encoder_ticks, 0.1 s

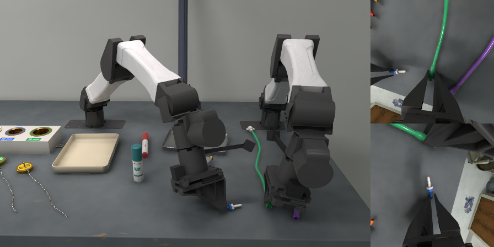R joints 38 56 53 47 92 103, 508 101 15, 35 22 -91, 83 37 41, 11. L joints 6 52 55 74 77 4, 481 211 14, -6 -22 -97, 2 97 -22, 16. Camera 1087 35 477, -91 -2 -42, -2 100 0
2486,2680,2649,2584,3100,3221,11,2121,2639,2679,2895,2923,2098,16

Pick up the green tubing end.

2486,2679,2650,2584,3100,3221,11,2121,2639,2678,2895,2923,2098,9
